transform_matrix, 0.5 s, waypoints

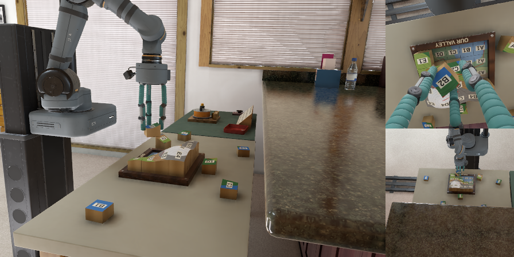R 389 -57 146, 0 -1 -100, -55 84 -1, 52. Base. Camera 726 -951 361, -21 95 -23, 97 22 4
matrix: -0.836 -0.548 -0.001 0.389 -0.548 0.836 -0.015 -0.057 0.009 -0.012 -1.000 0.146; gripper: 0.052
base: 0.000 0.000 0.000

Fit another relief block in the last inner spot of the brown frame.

matrix: -1.000 -0.018 -0.004 0.398 -0.018 1.000 -0.002 0.016 0.004 -0.002 -1.000 0.107; gripper: 0.013
